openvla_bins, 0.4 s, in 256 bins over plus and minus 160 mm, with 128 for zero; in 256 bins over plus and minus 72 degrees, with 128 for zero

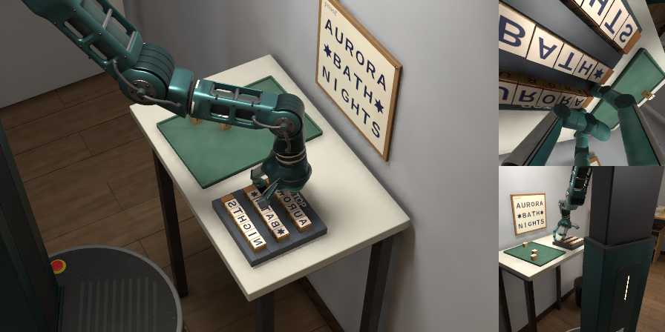R 53 36 1737, -20 29 94, -43 -88 18, 41, tips 0 30 106, 23 13 156, -26 15 156. Base. Camera 1357, -2 -67 -74

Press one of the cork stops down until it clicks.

128 128 128 128 128 128 68 128 128 128 127 128 125 132 125 126 128 128 128
